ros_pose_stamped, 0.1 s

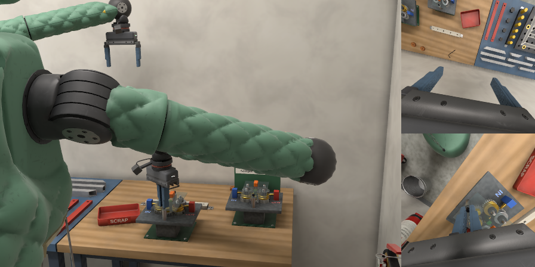R 532 -263 131, 1 -1 -100, 60 80 0, 9. L 900 -17 539, 0 0 -100, 0 100 0, 110. Base. Camera -766 -657 718, 95 19 -26, 19 -98 -3
right_pose: {position: {x: 0.5322, y: -0.2626, z: 0.1305}, orientation: {x: 0.316, y: 0.949, z: -0.002, w: 0.004}}
right_gripper: {position: 0.0086}
left_pose: {position: {x: 0.9000, y: -0.0173, z: 0.5392}, orientation: {x: 0.000, y: -1.000, z: -0.001, w: 0.001}}
left_gripper: {position: 0.1100}
base: {forward: 0.0000, left: 0.0000, turn_left: 0.000}

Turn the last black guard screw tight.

right_pose: {position: {x: 0.5323, y: -0.2621, z: 0.1300}, orientation: {x: 0.543, y: 0.840, z: 0.002, w: 0.001}}
right_gripper: {position: 0.0002}
left_pose: {position: {x: 0.8999, y: -0.0169, z: 0.5390}, orientation: {x: 0.000, y: -1.000, z: -0.001, w: 0.001}}
base: {forward: -0.0001, left: 0.0001, turn_left: 0.000}
